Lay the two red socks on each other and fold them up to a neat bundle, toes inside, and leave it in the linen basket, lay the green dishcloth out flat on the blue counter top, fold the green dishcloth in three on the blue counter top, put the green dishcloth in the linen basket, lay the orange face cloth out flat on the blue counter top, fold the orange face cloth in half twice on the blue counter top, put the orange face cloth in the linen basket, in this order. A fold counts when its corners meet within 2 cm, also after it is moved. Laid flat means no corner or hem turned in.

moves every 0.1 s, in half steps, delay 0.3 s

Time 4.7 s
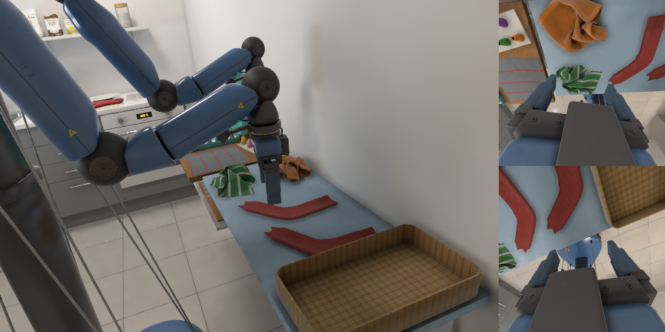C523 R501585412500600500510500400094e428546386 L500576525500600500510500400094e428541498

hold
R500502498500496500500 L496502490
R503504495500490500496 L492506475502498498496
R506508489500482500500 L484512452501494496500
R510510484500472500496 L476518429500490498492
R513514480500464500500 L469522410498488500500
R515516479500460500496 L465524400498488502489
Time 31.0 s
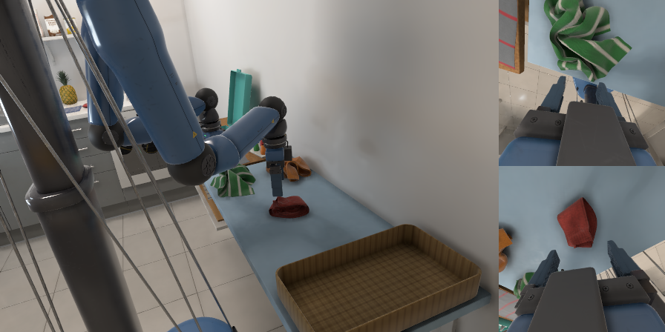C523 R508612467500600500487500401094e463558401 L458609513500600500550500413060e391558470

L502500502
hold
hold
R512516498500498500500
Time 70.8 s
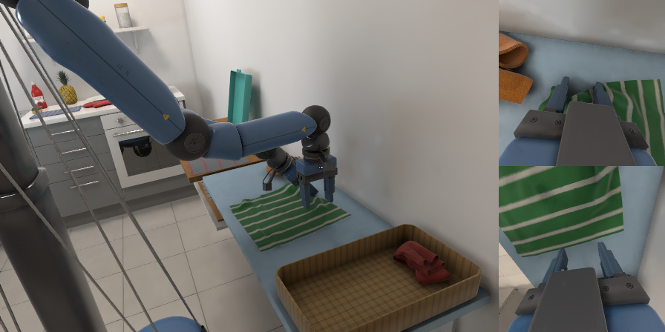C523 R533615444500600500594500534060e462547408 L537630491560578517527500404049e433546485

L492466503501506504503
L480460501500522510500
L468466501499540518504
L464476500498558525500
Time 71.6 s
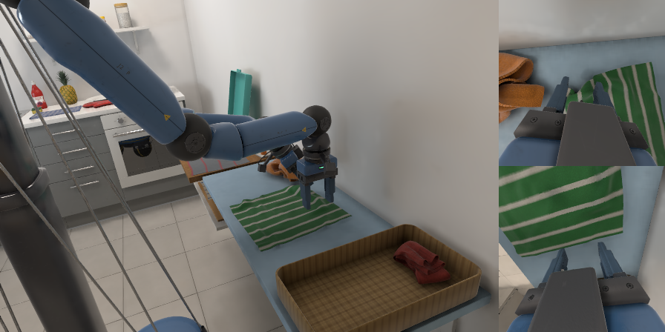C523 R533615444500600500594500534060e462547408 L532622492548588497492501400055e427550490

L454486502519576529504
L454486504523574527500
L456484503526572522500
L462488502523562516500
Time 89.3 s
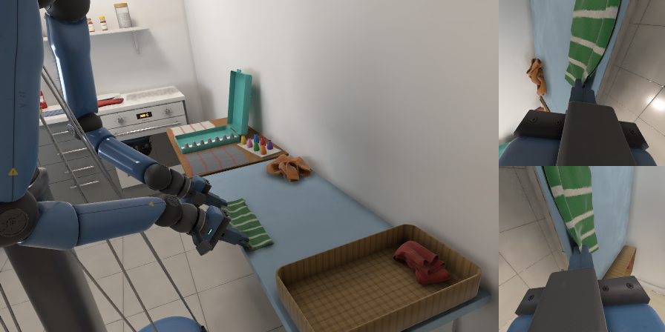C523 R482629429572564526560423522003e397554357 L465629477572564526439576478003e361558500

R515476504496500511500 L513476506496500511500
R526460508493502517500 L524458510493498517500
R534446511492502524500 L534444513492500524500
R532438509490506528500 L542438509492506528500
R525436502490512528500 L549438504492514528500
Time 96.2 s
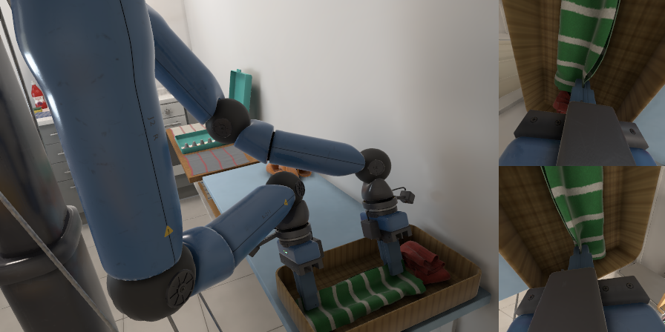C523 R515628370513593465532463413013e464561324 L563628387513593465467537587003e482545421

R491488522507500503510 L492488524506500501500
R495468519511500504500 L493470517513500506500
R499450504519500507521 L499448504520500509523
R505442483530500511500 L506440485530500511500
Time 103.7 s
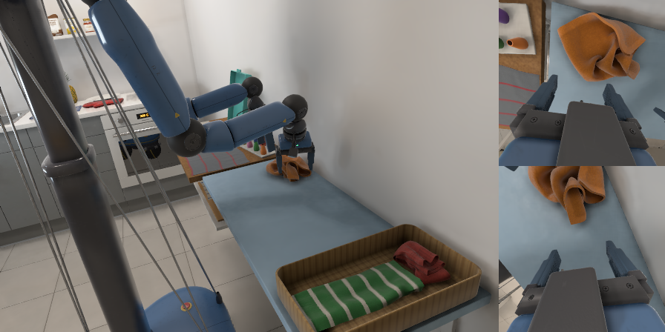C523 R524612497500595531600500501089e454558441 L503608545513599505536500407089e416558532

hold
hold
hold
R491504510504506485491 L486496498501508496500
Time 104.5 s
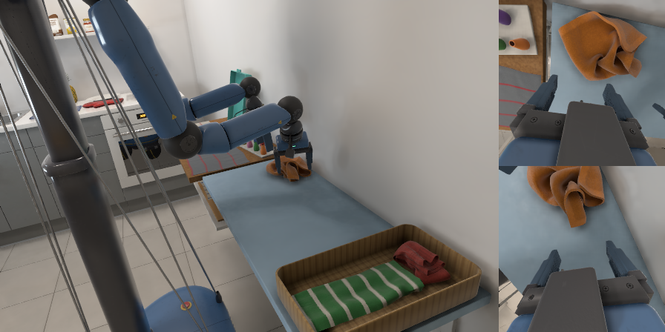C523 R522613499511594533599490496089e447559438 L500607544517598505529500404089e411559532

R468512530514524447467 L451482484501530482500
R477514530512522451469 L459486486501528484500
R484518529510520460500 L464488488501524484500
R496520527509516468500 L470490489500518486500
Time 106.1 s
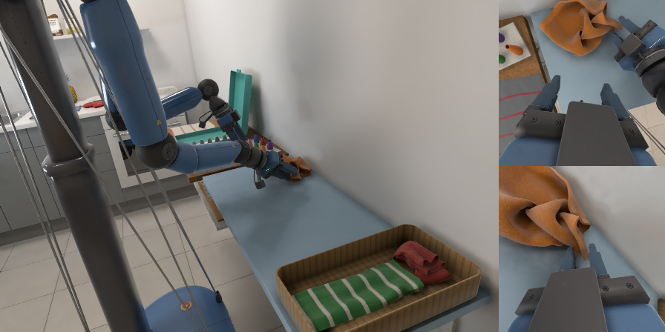C523 R524625513574559532567435463028e436561435 L482600537542591497492500400079e379560528

R500498500
hold
hold
hold
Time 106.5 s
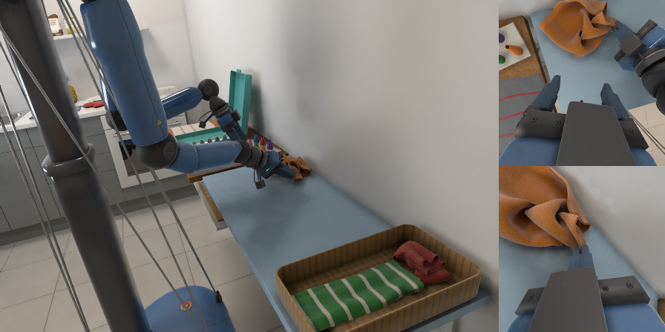C523 R524625513574559532567435463003e436561435 L482601537542591496492500400079e379560528

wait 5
R500488498496498503500
R499472496491496508500
R497450494484496515500
R492432491481496521500 L500498500500502498500
R492416491484502527500 L498496500499506496500
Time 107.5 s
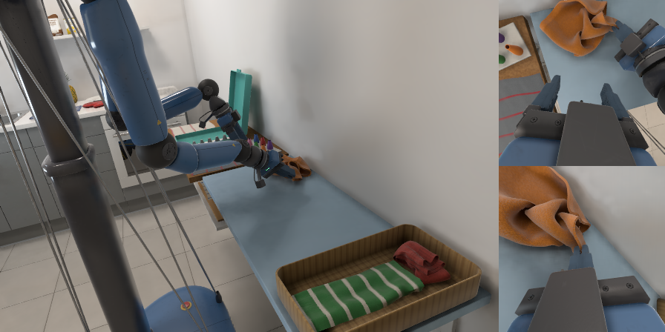C523 R524623513573561531568436465003e435561435 L482601537542591496492500400079e379560528

R494406491488510528500 L498492502499512492500
R496394490503524530500 L501486508497524484500
R498384490517540530500 L502482510494534477500
R500378490524550524500 L500480510492540473500
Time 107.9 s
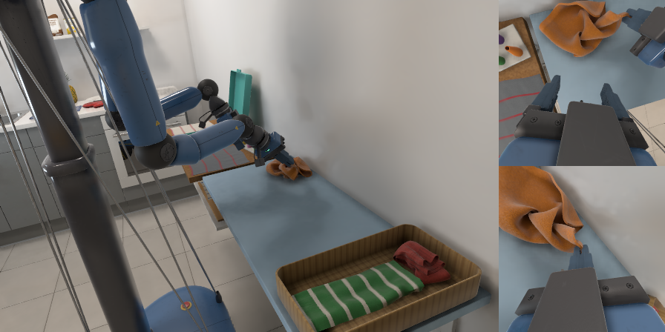C523 R523607511562575523578444472003e437561436 L482600537544590495488500401079e378560527

R500376490530554519500 L500478510489542471500
R504380489535556517500 L506480509490540475500
R509388490535556515500 L513484506491532481500
R515400493535556515500 L525490502494520489500
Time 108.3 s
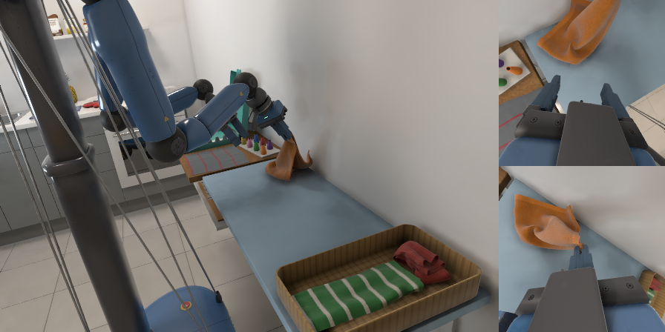C523 R522582509552584518575466443003e443559443 L482596539555580477462499407079e376560522

R520410497534556513500 L534494498497510494500
R520422497534554509500 L536498496
R518432497531548505500 L534500496
R512448498523534502500 L524498496
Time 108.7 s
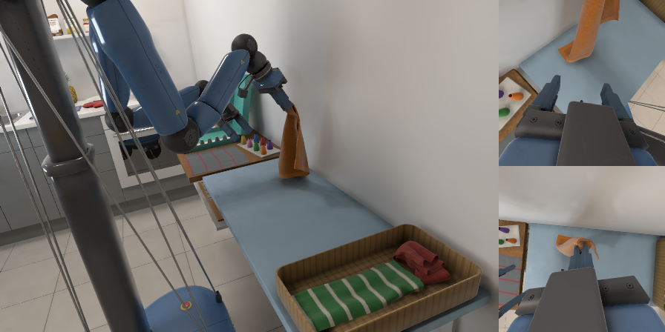C523 R524558507550585519547493412003e452556451 L486593540558571461444500417079e383561524

R508466497514522500500 L514498498
R504484497508512499500 L508498499
hold
R500498500
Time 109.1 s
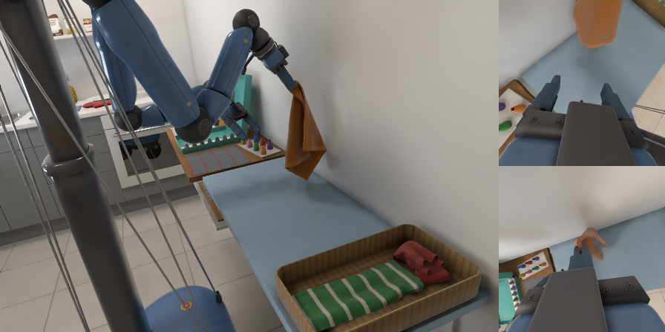C523 R527545507553583520517513402003e457553455 L492593539558571460443500418079e387561527

hold
hold
B499498500
B495492499
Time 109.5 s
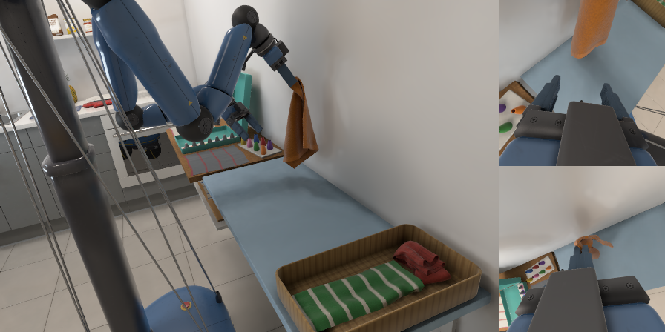C523 R528544507554582520514515402003e457553455 L493593539558571460444500417079e388561527

B489482499
B483473499
B479468498
B478467498
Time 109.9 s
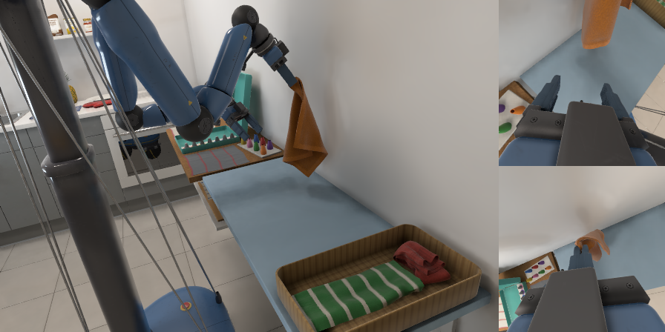C523 R528544505554582520514515402003e456553451 L493593537558571460443499418079e387561523

B481471498
B487480499
B494491499
hold
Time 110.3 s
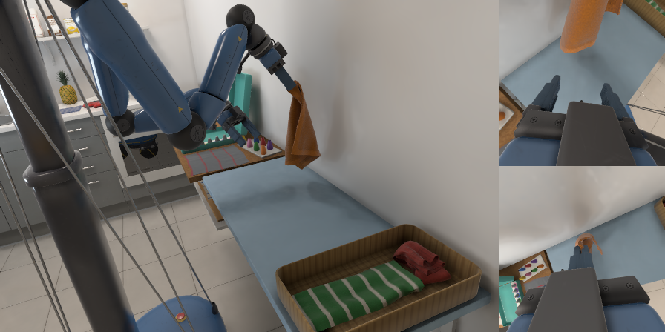C523 R524544486554582520514515402003e452553434 L489593519558571460443500418079e384561507

hold
L501502506
hold
hold
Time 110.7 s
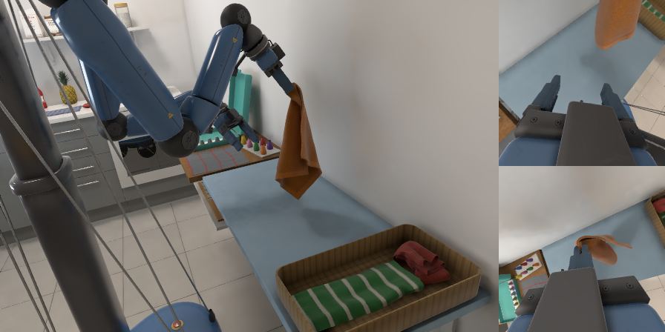C523 R523544482554582520514515402003e452553432 L488593515558571460443500418079e383561504

hold
hold
hold
hold
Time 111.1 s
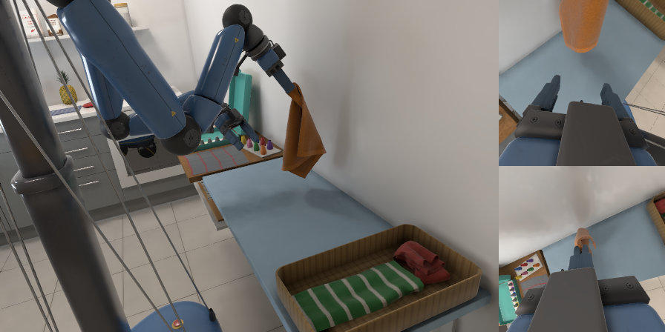C523 R523544482554582520513515402003e452553432 L488593515558571460443500418079e383561504

hold
hold
R499506496500500502500 L501500494
R500516498499500504500 L502502489
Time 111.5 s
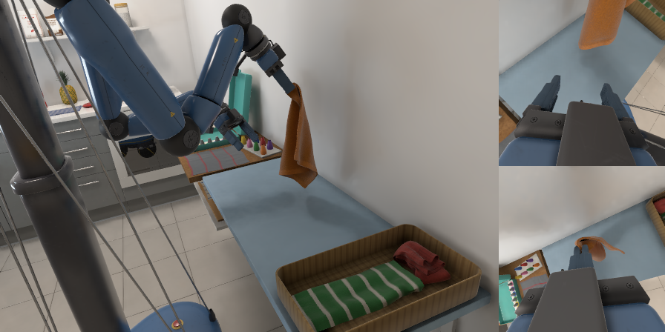C523 R523544483554582520513515402003e452553432 L488593515558571460443500418079e383561504

R500532500497500507500 L504504487
R500542502497502509500 L506508485
R500546500496502511500 L507508483
R500544500496500511500 L507508481
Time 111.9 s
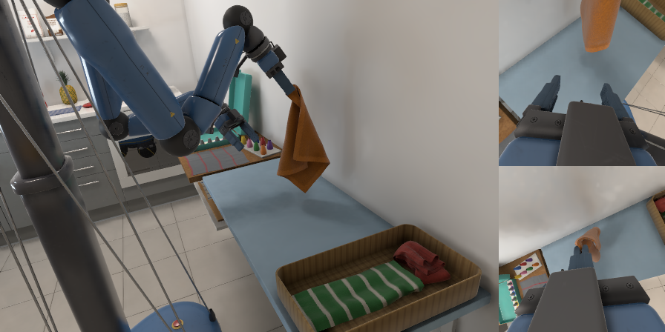C523 R523546482552583519513514402003e451554431 L489593514558571460443500418079e383561504

R500534500497500509500 L506506485
R500522500 L504502489
R500510500500500502500 L501500496
hold
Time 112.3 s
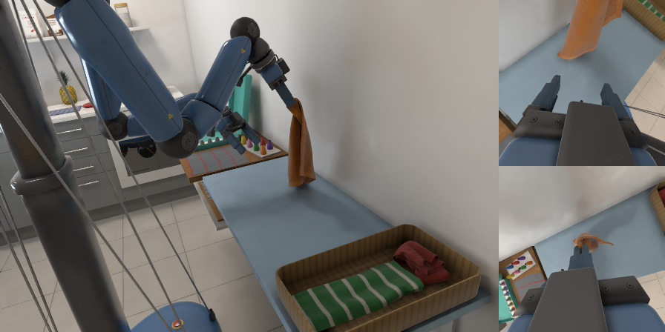C523 R523556483545588516512512401003e451554429 L490595510558571460443500418079e382561504

hold
hold
hold
hold
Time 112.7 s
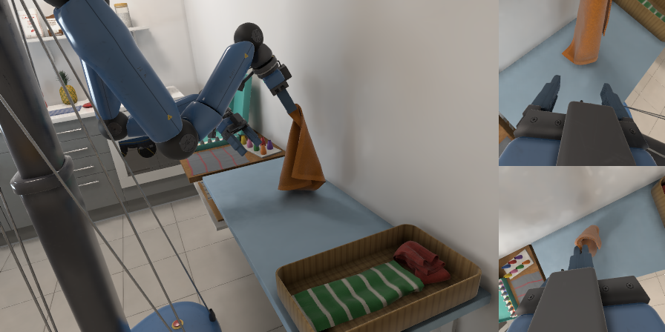C523 R523559482544588516512512401003e450554429 L491595509558571460443500418079e382561504

hold
hold
hold
hold
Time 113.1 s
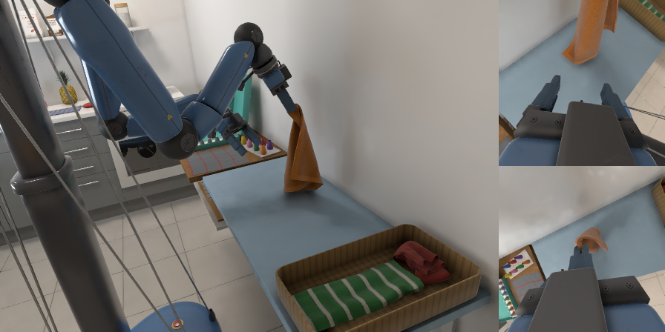C523 R523559483544588516512512401003e451554429 L491596509558571460443500418079e382561504

R498492500502506502500
R498482498506514501500
R500472498512524502500
R500464500517532503500
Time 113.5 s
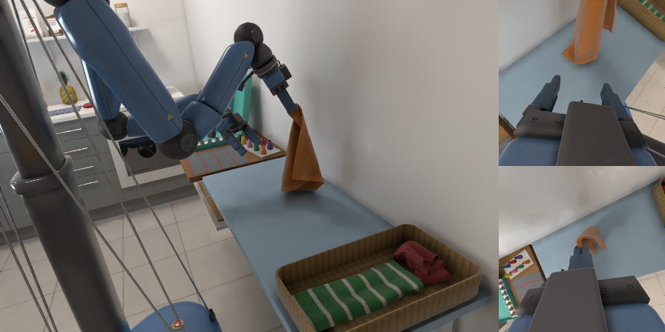C523 R523558483544588516511513401003e451554429 L491596509558571460443500418079e382561504

R500468500519538505500
R500476500521542507500
R500486500524544508500
R500496500524546508500
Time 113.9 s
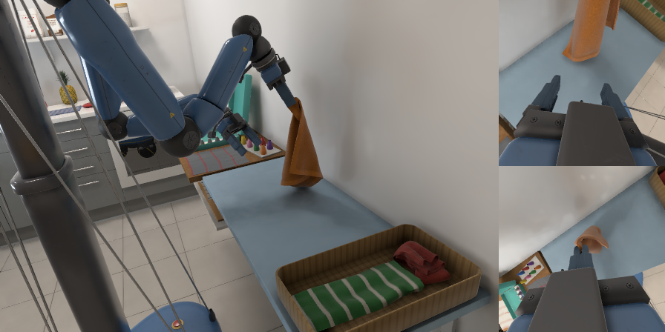C523 R523552482545588516491523403003e453553432 L491595509558571460443500418079e382561504

R500504500526546508500
R500510500525546506500
R500522498523544506500
R500530500521538505500
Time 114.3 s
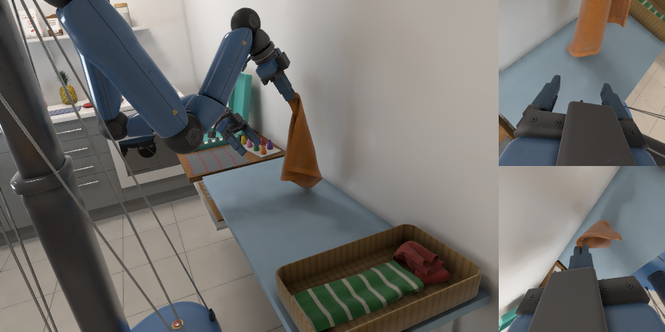C523 R523550483545588516458537417003e453552432 L491596509558571460443500418079e382561504

R500528500517528503500
R498522500511518502500
R500510498506510501500
R500502500
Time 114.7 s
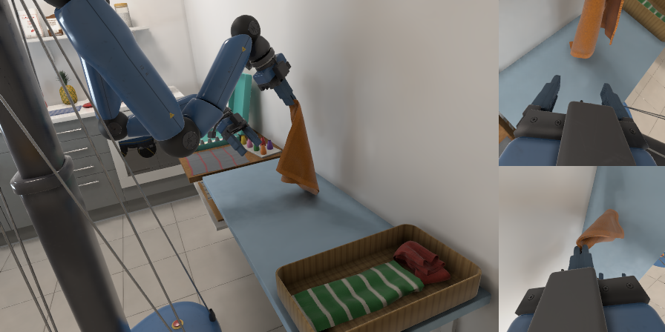C523 R523555483547587517434547441003e450554429 L491595509558571460443500418079e382561504

R500500500
hold
hold
hold
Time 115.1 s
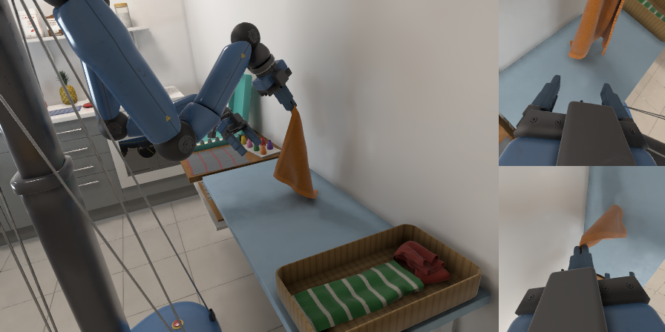C523 R523557483547586518430549447003e449555428 L491595509558571460443500418079e382561504

hold
hold
hold
hold
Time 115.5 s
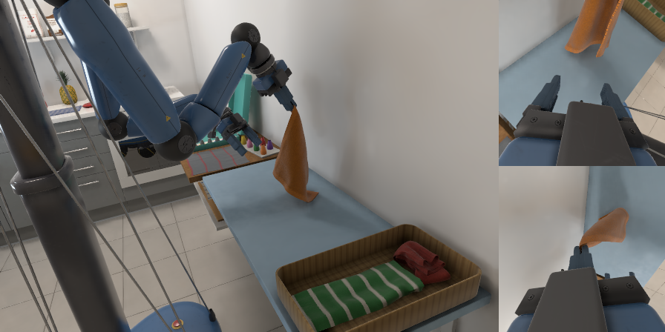C523 R523557483547586518431549447003e449555428 L491596509558571460443500418079e382561504

hold
hold
hold
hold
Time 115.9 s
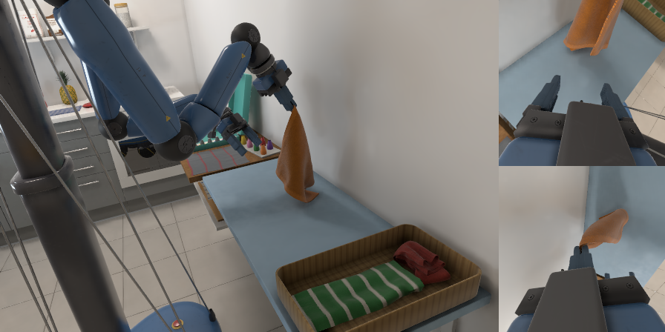C523 R523557482547586517431549447003e449555428 L491596509558571460443500418079e382561504

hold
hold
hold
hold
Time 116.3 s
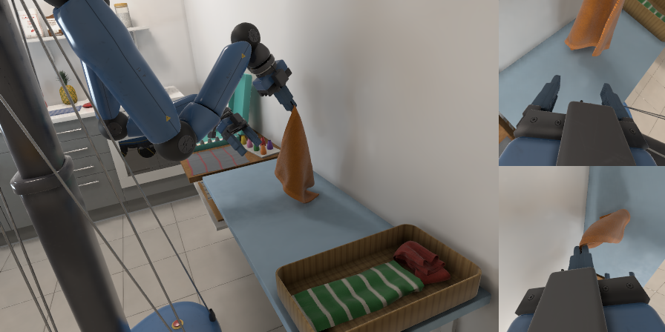C523 R523557482547586518431549447003e449555428 L491595509558571460443500418079e382561504

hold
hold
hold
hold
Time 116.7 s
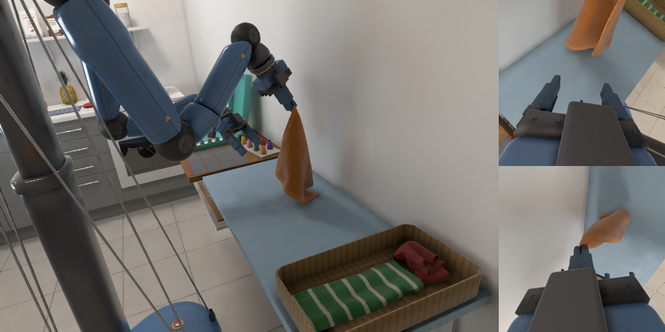C523 R523557483547586517431549447003e449555428 L491595509558571460443500418079e382561504

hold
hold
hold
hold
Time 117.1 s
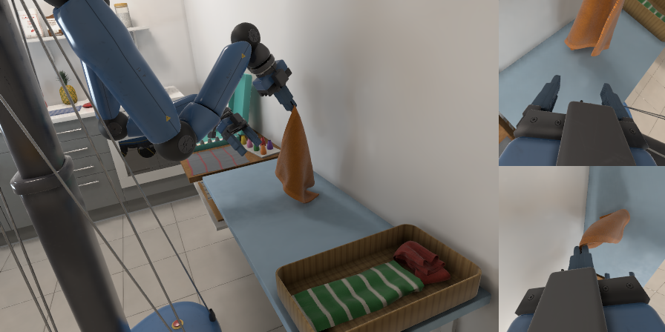C523 R523557482547586518431549447003e449555428 L491595509558571460443500418079e382561504

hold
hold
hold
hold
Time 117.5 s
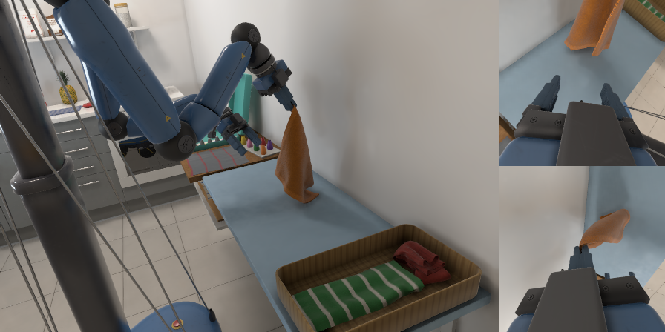C523 R523557482547586518431549447003e449555428 L491595509558571460443500418079e382561504

L510498496498516498493
L523496492497532496477
R500500500 L537492490495550493500
L544490487491564493466
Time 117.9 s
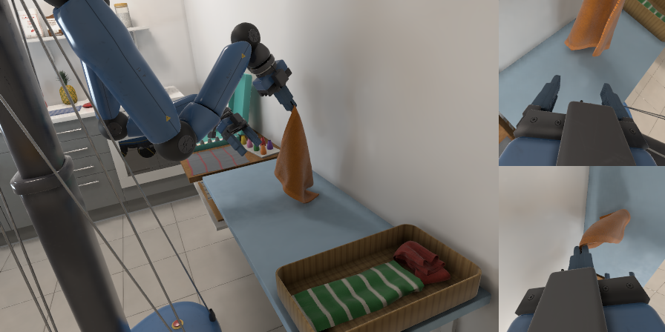C523 R523557482547586518431549447003e449555428 L491595509556570456439500421079e385561505

L546496474491566495500
L542508459491562495488
L535518444493556497500
L528524437496546499500
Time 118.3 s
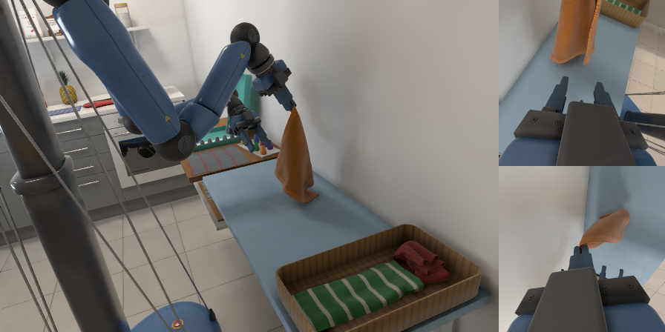C523 R523557483547586517431549447003e449555428 L501594505534565432411500454045e406559514

L517528442498530498500
L509528454500514500500
L504528463500504500500
L503526467
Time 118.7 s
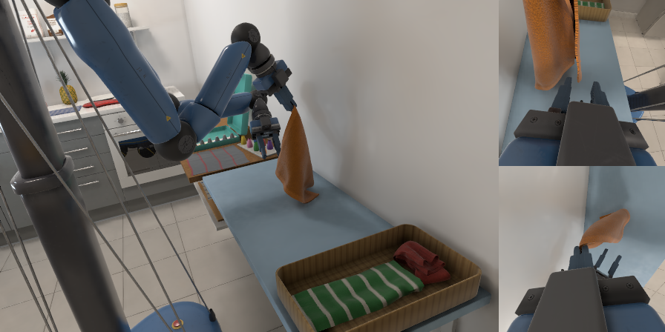C523 R523557482547586517431549447003e449555428 L507599492510561422401500488039e425553517

L502522473
L501514482500500500461
L501508492
hold
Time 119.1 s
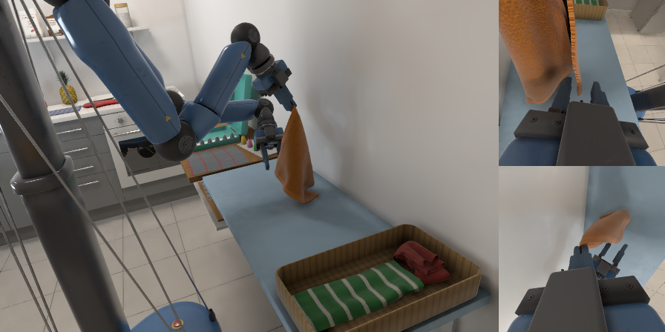C523 R523557482547586517431549447003e449555428 L508605485508561421401500490039e427552515

hold
L500498500
hold
hold
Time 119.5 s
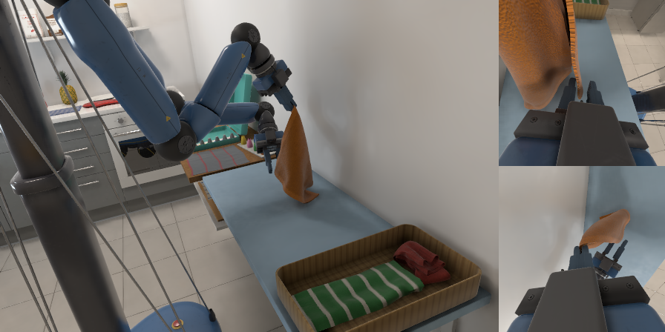C523 R523557482547586518431549447003e449555428 L508606484508561421401500490011e427552514

hold
hold
hold
hold
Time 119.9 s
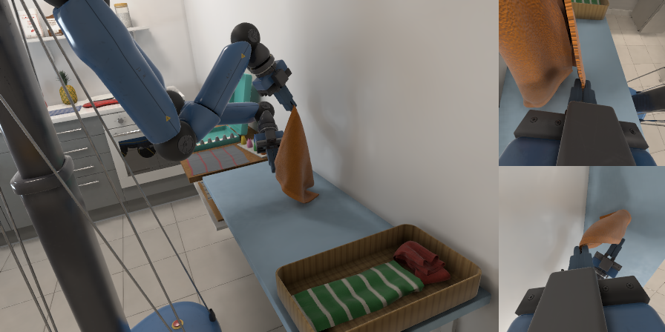C523 R523557482547586517431549447003e449555428 L508606484508561421401500490006e427552514

hold
R498502502500502502500 L496500501503492504500
R499508506500504502500 L492500501506482509500
R500514510501506504500 L484500501509468517500
R498518514503508506500 L480498501510458525500
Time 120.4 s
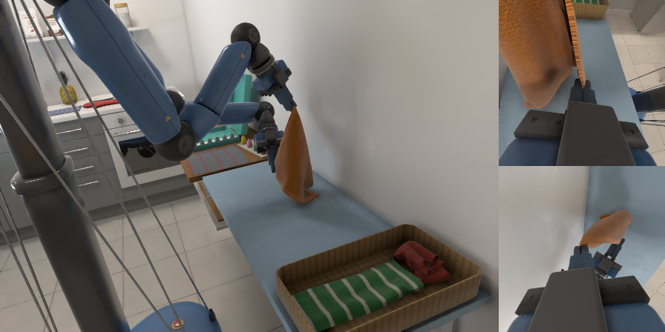C523 R523558483547587517430548447003e449555428 L508606484509562422401499487006e426553514

R497520517503508506500 L476498504507450529500
R497522519503508506500 L477498506504446534500
R499522518503510506500 L476498504498444535500
R499524518503510508500 L476498504492442536500
